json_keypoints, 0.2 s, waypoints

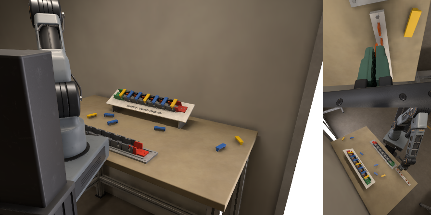R 438 265 108, 7 5 -100, -93 37 -5, 3. Base. Camera -558 -397 489, 94 13 -33, 15 -99 3
{"arm": {"points": [429.9, 258.4, 227.4, 448.9, 260.6, 108.3, 427.7, 269.1, 107.3]}, "base": [0.0, 0.0, 0.000]}

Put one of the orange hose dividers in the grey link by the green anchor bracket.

{"arm": {"points": [403.3, 196.5, 225.6, 425.1, 202.7, 107.4, 406.4, 210.0, 106.0]}}
